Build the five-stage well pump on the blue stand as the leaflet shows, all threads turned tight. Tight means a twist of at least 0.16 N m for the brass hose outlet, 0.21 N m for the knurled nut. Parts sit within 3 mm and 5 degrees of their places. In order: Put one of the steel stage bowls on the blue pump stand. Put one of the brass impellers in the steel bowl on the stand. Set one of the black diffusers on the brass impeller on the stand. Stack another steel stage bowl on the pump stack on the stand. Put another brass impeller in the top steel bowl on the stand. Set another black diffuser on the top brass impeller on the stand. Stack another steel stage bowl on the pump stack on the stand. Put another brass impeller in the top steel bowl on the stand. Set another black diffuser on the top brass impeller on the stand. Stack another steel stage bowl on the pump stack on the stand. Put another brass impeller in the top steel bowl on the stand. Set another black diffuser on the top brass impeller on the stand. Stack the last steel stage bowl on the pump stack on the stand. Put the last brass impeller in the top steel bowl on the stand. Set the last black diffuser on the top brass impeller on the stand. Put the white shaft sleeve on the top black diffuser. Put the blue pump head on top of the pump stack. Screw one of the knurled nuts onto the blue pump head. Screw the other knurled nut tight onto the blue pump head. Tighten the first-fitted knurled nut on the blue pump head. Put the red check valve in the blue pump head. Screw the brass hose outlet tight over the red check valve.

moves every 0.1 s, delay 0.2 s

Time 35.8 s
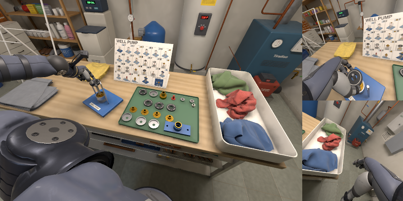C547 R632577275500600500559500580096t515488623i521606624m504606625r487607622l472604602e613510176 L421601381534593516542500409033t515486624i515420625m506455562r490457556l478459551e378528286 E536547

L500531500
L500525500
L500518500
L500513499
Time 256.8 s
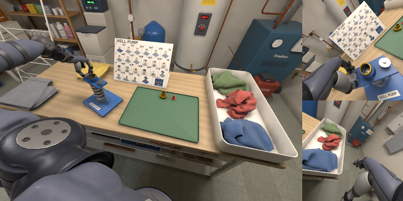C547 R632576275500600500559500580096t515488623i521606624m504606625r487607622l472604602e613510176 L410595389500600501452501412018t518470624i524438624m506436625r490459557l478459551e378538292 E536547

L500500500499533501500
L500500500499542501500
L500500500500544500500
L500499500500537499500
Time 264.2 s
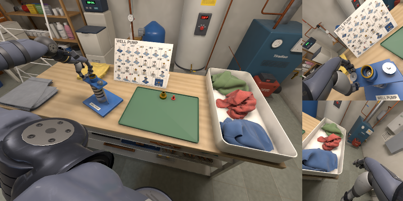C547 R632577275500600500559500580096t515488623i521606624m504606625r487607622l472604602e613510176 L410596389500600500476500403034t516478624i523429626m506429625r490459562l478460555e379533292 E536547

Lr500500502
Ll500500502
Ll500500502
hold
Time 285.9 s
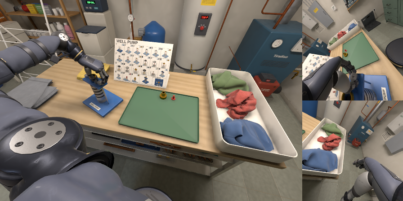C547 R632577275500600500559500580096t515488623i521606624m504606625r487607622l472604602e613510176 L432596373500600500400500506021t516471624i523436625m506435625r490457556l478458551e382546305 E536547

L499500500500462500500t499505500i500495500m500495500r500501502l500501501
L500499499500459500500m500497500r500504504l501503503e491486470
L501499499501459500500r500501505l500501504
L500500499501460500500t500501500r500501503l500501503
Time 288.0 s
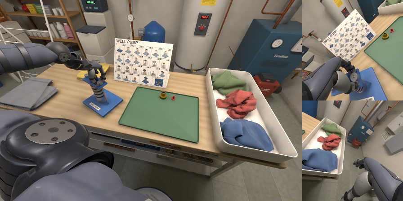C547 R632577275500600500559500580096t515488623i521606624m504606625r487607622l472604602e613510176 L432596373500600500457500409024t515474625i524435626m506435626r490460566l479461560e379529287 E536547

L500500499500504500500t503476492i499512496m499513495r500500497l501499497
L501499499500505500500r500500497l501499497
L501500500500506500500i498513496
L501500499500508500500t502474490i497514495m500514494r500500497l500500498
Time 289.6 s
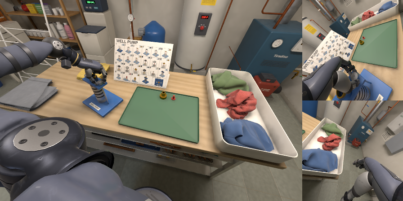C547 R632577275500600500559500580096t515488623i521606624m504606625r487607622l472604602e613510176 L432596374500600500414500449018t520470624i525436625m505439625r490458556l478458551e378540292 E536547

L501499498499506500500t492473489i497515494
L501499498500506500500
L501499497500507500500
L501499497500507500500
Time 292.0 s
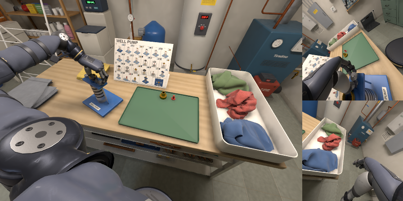C547 R632577275500600500559500580096t515488623i521606624m504606625r487607622l472604602e613510176 L432596374501600500400501509019t514470624i524435625m505438625r490457556l478458551e383546305 E536547

L500500499500470500500t501502500i500496500m500496500
L499500499500462500500t501505500i500495500m500493500r500501502l500501501
L500499499500459500500t501505500i499497500m501494500r500501504l500501504e491485470
L500499499500458500500t500503500l501502506
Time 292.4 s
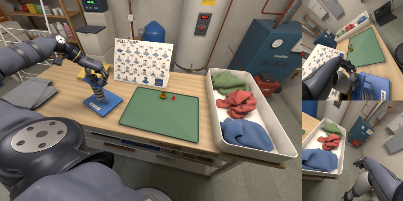C547 R632577275500600500559500580096t515488623i521606624m504606625r487607622l472604602e613510176 L432596374500600500402500478025t515474624i525432625m505435625r490457556l478458551e380543299 E536547

L500500500501460500500m501499500r500501506
L500500500501463500500l500500502
L501499500501466499500r500501505l500500502
L501499500500478499500t500499500r500500502
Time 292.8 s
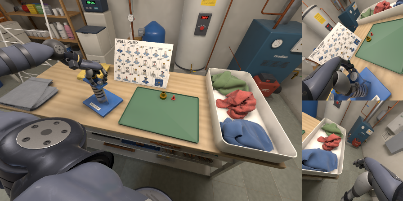C547 R632577275500600500559500580096t515488623i521606624m504606625r487607622l472604602e613510176 L432596374499600500432499427034t515478624i524429625m506429625r490459561l479461556e377535288 E536547

Lr500500502l501501502
hold
Ll500500501
Ll500500501
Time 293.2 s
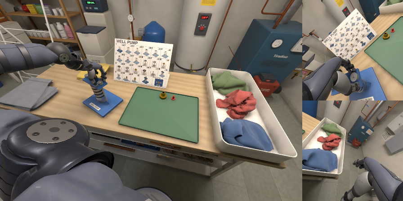C547 R632577275500600500559500580096t515488623i521606624m504606625r487607622l472604602e613510176 L432596374500600500459500409033t515477624i524429625m506429625r490460565l478461558e379528287 E536547

hold
Lt500495500i500505500m500505500
hold
L500500500500501500500i500505500m500505500
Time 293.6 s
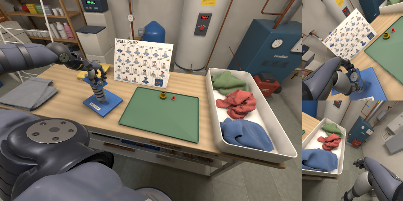C547 R632577275500600500559500580096t515488623i521606624m504606625r487607622l472604602e613510176 L432596374500600500459500409033t515477624i524429625m506429625r490460566l478461560e379528287 E536547

Lt500501500i500505500m500505500
L500500500500501500500i500505500m500505500
L500500499500502500500t500495499i500502499m500502499
Lt501483496i499507498m500506497r500500498l500499498
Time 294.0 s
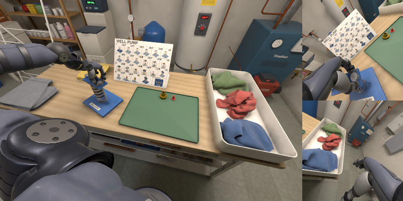C547 R632577275500600500559500580096t515488623i521606624m504606625r487607622l472604602e613510176 L432596374500600500458500409024t515474624i524435626m506435626r490460566l478461560e379528287 E536547

L500500499500502500500t502473491i498512495m499511494r500500497l501500497
L500500499500503500500t502472490i498515495m499514494r500500497l501499497
L500500500500504500500t502472490i498516495m499515494r500500497l501499497
L500499500500505500500r500500497
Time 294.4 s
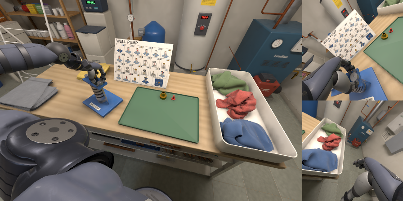C547 R632577275500600500559500580096t515488623i521606624m504606625r487607622l472604602e613510176 L432596373500600500456500410020t516471624i524436625m506436625r490460564l479461558e379528287 E536547

L500499500500507500500m500514494r500500497l500500498
L500500500500509500500r500500497l500500498
L500500499500510500500
L501500499500512500500t499472489m500512494r500499497l500499498
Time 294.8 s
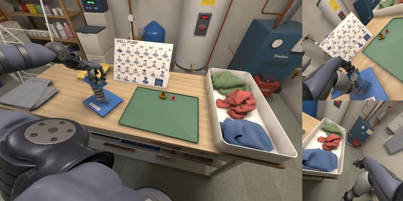C547 R632577275500600500559500580096t515488623i521606624m504606625r487607622l472604602e613510176 L432596373500600500449500414019t517471624i524437625m505437625r490460561l479460555e378530287 E536547

L501500499500515500500
L501500499500517500500
L501500498500518500500t498472489i497517494m501511495r500499499l500499499
L502500498500518500500
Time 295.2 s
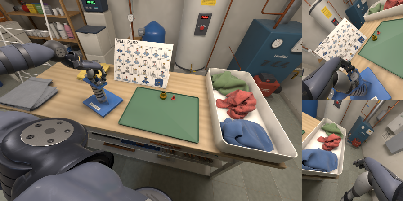C547 R632577275500600500559500580096t515488623i521606624m504606625r487607622l472604602e613510176 L432596374500600500435500424019t518471624i524436626m505438624r490459557l478459552e378533288 E536547

L502500498500518500500
L502499497499517500500t495473489i498519493m500509496r499499499
L503499496499512500500
L503499496500509500500t492474490
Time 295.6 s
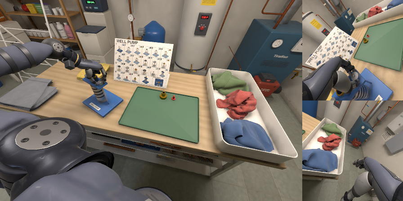C547 R632577275500600500559500580096t515488623i521606624m504606625r487607622l472604602e613510176 L432596374500600501418501442018t520470624i523434626m506440624r490458557l478458551e378538290 E536547

L502499496500507500500
L502499496500507500500
L503499496499507501500t491474489
L503499496499507501500
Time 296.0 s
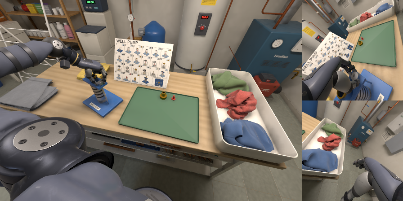C547 R632577275500600500559500580096t515488623i521606624m504606625r487607622l472604602e613510176 L432596374501600501412501453017t521470624i525435626m505440624r490457556l478458551e378540292 E536547

L502499496500507500500
L503499496500508500500t489474489m501507497
L503499496499508500500
L501499498500498500500
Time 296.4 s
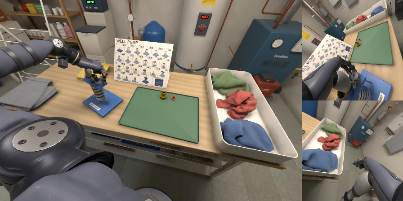C547 R632577275500600500559500580096t515488623i521606624m504606625r487607622l472604602e613510176 L432596374500600501408500461017t521469624i525435626m505441624r490457556l478458551e378541294 E536547

Lt488474489
hold
L501499498t488474489
L501499498500502500500
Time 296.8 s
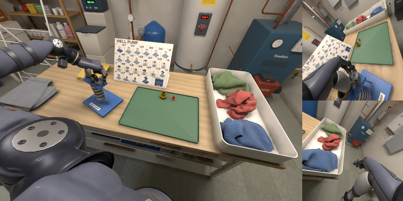C547 R632577275500600500559500580096t515488623i521606624m504606625r487607622l472604602e613510176 L431596374500600501408501460017t520470624i525434626m505440624r490457556l478458551e378541294 E536547

L501499498500501500500t491481494i497514496m500505498
L503498497499498500500t497495499i499504499m500501500
L504498495499494500500t500501500i500499500m500499500
L503499495499487500500t500502500i500498500m501498500
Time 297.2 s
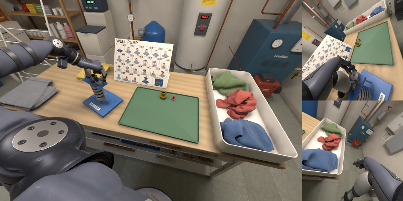C547 R632577275500600500559500580096t515488623i521606624m504606625r487607622l472604602e613510176 L431596374501600501408501460018t520470624i525434626m505440624r490457556l478458551e378541294 E536547

L503499496499482500500t500502500i500497500m501496500
L503498496499485500500t500503500i500496500m500494500r500500501
L503499497500491500500t498505500i500496500m501491500r500502503l500500503
L501500498500496500500t497504500i499498500m501492500r500502506l501502505
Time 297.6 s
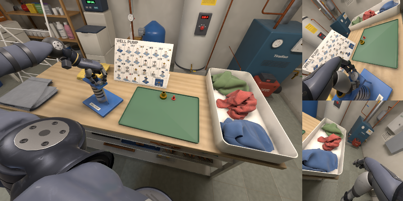C547 R632577275500600500559500580096t515488623i521606624m504606625r487607622l472604602e614510176 L432596373500600500415500448022t519473624i525432626m505438625r490457556l478458551e378538291 E536547

L499500500t497502500i499500499m501495500r500501504l501502506
Lt498501500m501499500
Lt498500500m500501500r500500502
Lt499495500i500504500m500504500r500500504l500501502
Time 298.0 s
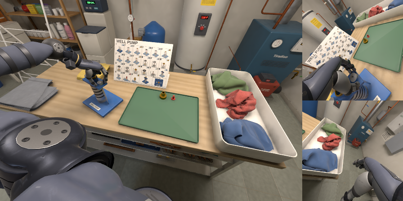C547 R632577275500600500559500580096t515488623i521606624m504606625r487607622l472604602e613510176 L432596373500600500422500438034t517477624i524429626m506428625r490460561l479460556e377537290 E536547

L500500500m500504500
L500501501i500504500m500504500
L500501501500501500500t500496500i500505500m500504500r500500501
L500500500500502500500t499501500m500504500
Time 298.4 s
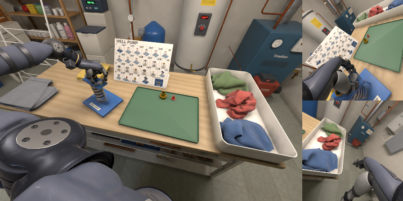C547 R632577275500600500559500580096t515488623i521606624m504606625r487607622l472604602e613510176 L432596373500600500422500438027t515474624i524432625m506431625r490460565l478461559e377537290 E536547

L500500500i500505500m500502500
L500500500500501500500t500494498i500502499m500502499
L499500500500502500500t501482495i499507497m500507497r500500498l501499498
L499500499500503500500t502474491i498511496m500511495r500500497
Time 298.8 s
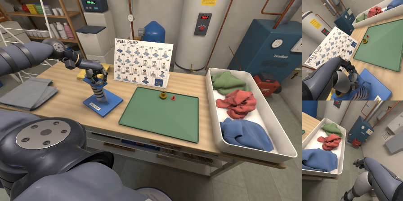C547 R632577275500600500559500580096t515488623i521606624m504606625r487607622l472604602e613510176 L432596373500600500420500439024t515474624i524436626m506434625r490460566l478461559e377537290 E536547

L500500500500503500500t502476492r500500497l501499497
L500500500500504500500i498512496m499512495r500500497
L500499500500506500500r500500497l500500498
L500499500500508500500r500500497l500500498
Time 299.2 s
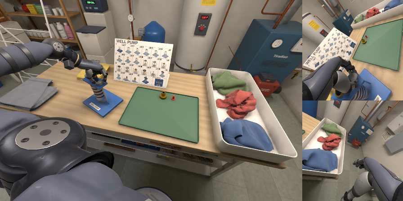C547 R632577275500600500559500580096t515488623i521606624m504606625r487607622l472604602e613510176 L432596373500600500418500442019t516470624i524437625m507435625r490460563l479460557e378538291 E536547

L500500500500510500500t501477492m500511496r500500497l500500498
L500500500500512500500
L500499500500513500500t499476491m500511496r500499497l500499498
L500500499500514500500t498473490i498513496m500512495l500499498
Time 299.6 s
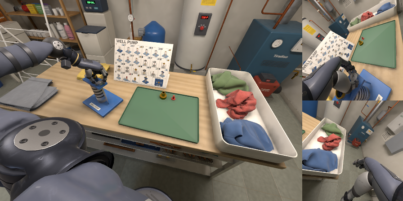C547 R632577275500600500559500580096t515488623i521606624m504606625r487607622l472604602e613510176 L432596373500600500413500450019t517470624i524437625m506435624r490460560l479460554e378540293 E536547

L500500499500515500500l500499498
L500499499500515500500t496474490i498514495r500499499
L501500499500515500500
L501500499500515500500t493475490r500498499
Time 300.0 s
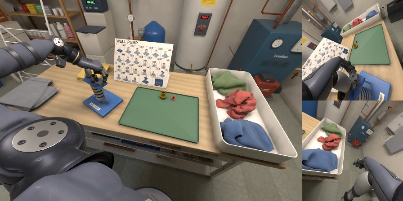C547 R632577275500600500559500580096t515488623i521606624m504606625r487607622l472604602e613510176 L432596373500600500405500468018t520469624i524437625m506436624r490459557l478459552e379542296 E536547

L501500499500515501500
L500499498500514501500t490475490m500509496
L500499498500509500500
Lt487475490
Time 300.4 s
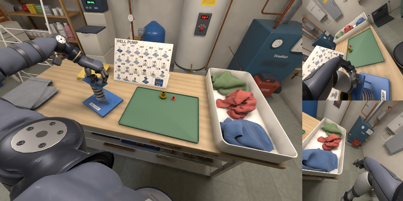C547 R632577275500600500559500580096t515488623i521606624m504606625r487607622l472604602e613510176 L432596373500600500401500488017t523469624i523436625m506438624r490457556l478459551e381544301 E536547

hold
Lt485475490
Lt490482494i499510497m501507497
Lt497495498i499502499m500503499
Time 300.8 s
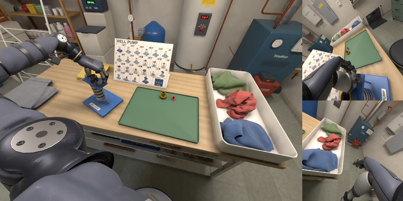C547 R632577275500600500559500580096t515488623i521606624m504606625r487607622l472604602e613510176 L432596373500600500400500498016t523468624i524436625m505437624r490457556l478459551e381545303 E536547

Lt501501500i500498500m500501500
Lt501503500i499497500m500499500
Lt500503500i500496500m500497500
Lt499505500i500495500m500496500
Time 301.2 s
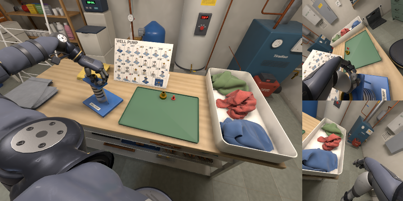C547 R632577275500600500559500580096t515488623i521606624m504606625r487607622l472604602e613510176 L432596373500600500400500498019t524470624i524435625m505436625r490457556l478459551e381545303 E536547

Lt495507500i500494500m501492500r500501502l500501504
Lt494506500m501494500r500502506l500501503
Lt494504500r500501504l501502506
Lt496502501r500501506l501501504
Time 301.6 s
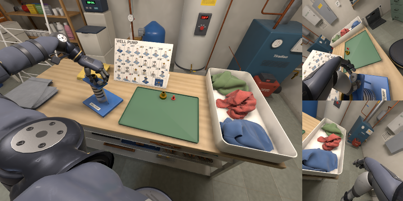C547 R632577275500600500559500580096t515488623i521606624m504606625r487607622l472604602e613510176 L432596373500600500400500499030t522475624i524430625m505431625r490457556l478459552e381545303 E536547

Lm501500501r500501505l500500503
Lt498500500r500502503l500500502
L500497500r500500502
L500487500r500500501
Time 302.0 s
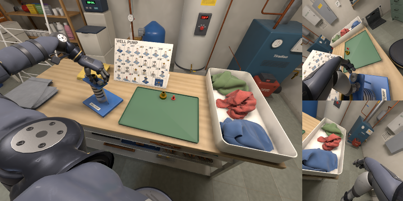C547 R632577275500600500559500580096t515488623i521606624m504606625r487607622l472604602e613510176 L432596373500600500400500499037t516479625i524428625m506427625r490459565l478460558e381545303 E536547

L502477501l501500501
L510472502
L520475504
L535487508499499500500
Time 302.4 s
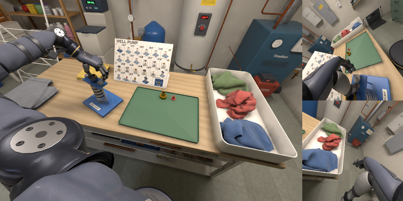C547 R632577275500600500559500580096t515488623i521606624m504606625r487607622l472604602e613510176 L433589374500600500400500499036t515479624i524428625m506427626r490460566l479461559e382545303 E536547

L546499511
L551505512500499500500
L552506512501498500500
L551507511
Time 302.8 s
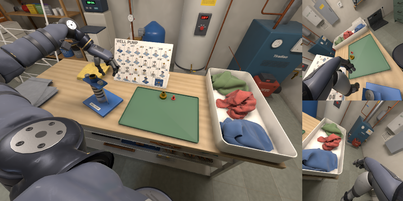C547 R632577275500600500559500580096t515488623i521606624m504606625r487607622l472604602e613510176 L448585377500600499400500498036t515479624i524428625m506427626r490460566l479461560e386547311 E536547

L550508510500499500500
L550512511500499500500
L549515511
L548519511501498500500
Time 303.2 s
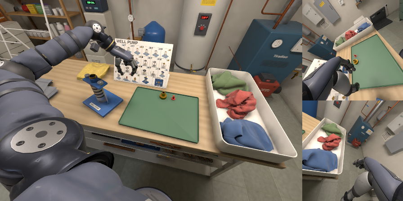C547 R632577275500600500559500580096t515488623i521606624m504606625r487607622l472604602e613510176 L470588382500600499400500496036t515479624i524428625m506427626r490460566l479461560e395552323 E536547

L546521510e527508521
L545524510e530510520
L544525510501499499500e530511518
L543529509500498499500e532513517
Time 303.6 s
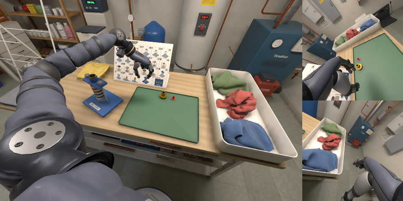C547 R632577275500600500559500580096t515488623i521606624m504606625r487607622l472604602e613510176 L491596386499600500400499494036t515479624i524428625m506427626r490460566l479461560e408557334 E536547

L542528510
L542529509501499500500
L542529509501499500500
L541528509501498500500
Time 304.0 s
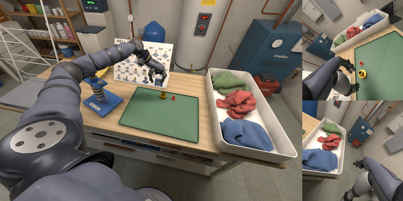C547 R632577275500600500559500580096t515488623i521606624m504606625r487607622l472604602e613510176 L510609390500600499400500492036t515479624i524428625m506427626r490460566l479461560e422563341 E536547

L539527509
L534523508
L528519506
L521514505501499500500
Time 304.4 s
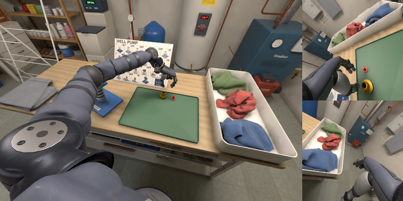C547 R632577275500600500559500580096t515488623i521606624m504606625r487607622l472604602e613510176 L527620394500600499400500490036t515479624i524428625m506427626r490460566l479461560e439569346 E536547

L515510504
L508505502
hold
hold
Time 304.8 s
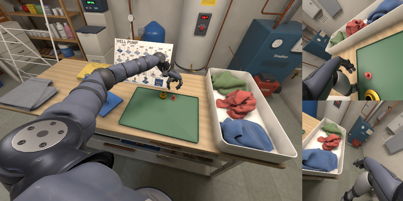C547 R632577275500600500559500580096t515488623i521606624m504606625r487607622l472604602e613510176 L536626396499600500401499490036t515479624i524428625m506427626r490460566l479461560e450573346 E536547

hold
hold
L500501498i500499500m500502499
L501507491499499499500t500496500i500503500m500506499
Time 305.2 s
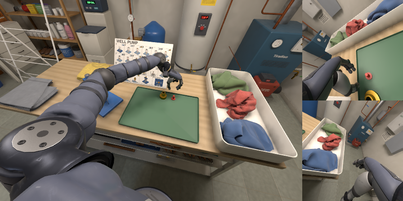C547 R632577275500600500559500580096t515488623i521606624m504606625r487607622l472604602e613510176 L536626396500600500401500490036t515479624i524428625m506427626r490460566l479461560e451573346 E536547

L501514483m500505500
L501517481500499500500t500496500m500504500
L501516485t500497500i500503500m500502500e492503498
L501515490t500497500i500503500
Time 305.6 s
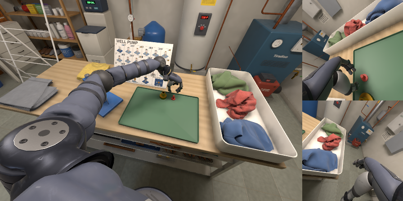C547 R632577275500600500559500580096t515488623i521606624m504606625r487607622l472604602e613510176 L536630391500600500401500489029t515476624i524430625m506433625r490460566l479461560e448574346 E536547

L500512496i500503500m500501500
L500508499t500498500i500500501m500502500
Lt500493499i500502500m500504499r500500498l500500498
Lt500499500i500501500m500501500r499500500l500501500
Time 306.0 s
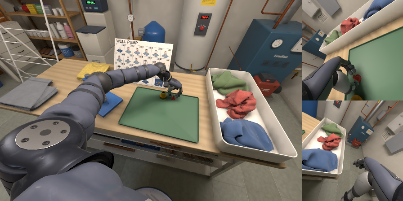C547 R632577275500600500559500580096t515488623i521606624m504606625r487607622l472604602e613510176 L536636388500600500401500488024t515473624i524433625m506434625r490460566l479461560e446576345 E536547

Lm500498501r500500501l500500501
Lt500499501i500503500m500503501l500500501
Li500504500m500505500
Lt500496500i500504500m500506499
Lt500495500i500504500m500506500
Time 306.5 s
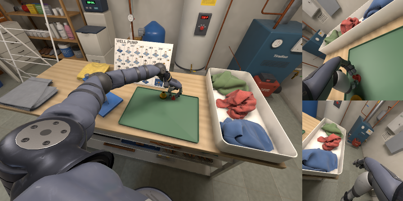C547 R632577275500600500559500580096t515488623i521606624m504606625r487607622l472604602e613510176 L536636388500600500401500488020t515470624i524435625m506436626r490460566l479461560e446576345 E536547

Lt500495500i500504500m500505500
Lt500496500i500505500m500505500
Lt499500500i500505500m500501500
Li500505500
